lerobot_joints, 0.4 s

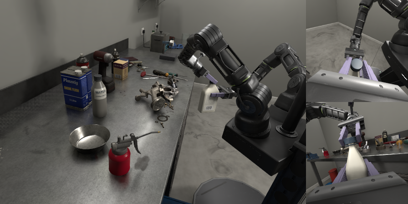R joints 31 53 13 118 75 64 8, 464 4 903, 23 97 2, 97 -23 1, 53. L joints 18 35 25 98 21 66 -114, 462 0 990, -29 -77 -57, -94 35 0, 38. Torso joints 544. Camera -344 930 1426, 75 -46 -47, -48 -87 8
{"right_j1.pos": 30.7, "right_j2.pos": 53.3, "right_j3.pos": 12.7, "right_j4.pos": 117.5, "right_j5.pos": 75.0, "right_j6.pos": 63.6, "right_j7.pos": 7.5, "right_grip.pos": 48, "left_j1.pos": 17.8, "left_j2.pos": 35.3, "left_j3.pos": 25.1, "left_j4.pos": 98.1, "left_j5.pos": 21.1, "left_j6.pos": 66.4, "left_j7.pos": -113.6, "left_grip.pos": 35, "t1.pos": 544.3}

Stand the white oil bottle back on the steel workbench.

{"right_j1.pos": 30.8, "right_j2.pos": 53.1, "right_j3.pos": 12.8, "right_j4.pos": 117.7, "right_j5.pos": 75.0, "right_j6.pos": 63.7, "right_j7.pos": 7.4, "right_grip.pos": 84, "left_j1.pos": 17.8, "left_j2.pos": 35.3, "left_j3.pos": 25.1, "left_j4.pos": 98.2, "left_j5.pos": 21.1, "left_j6.pos": 66.4, "left_j7.pos": -113.6, "left_grip.pos": 0, "t1.pos": 544.5}
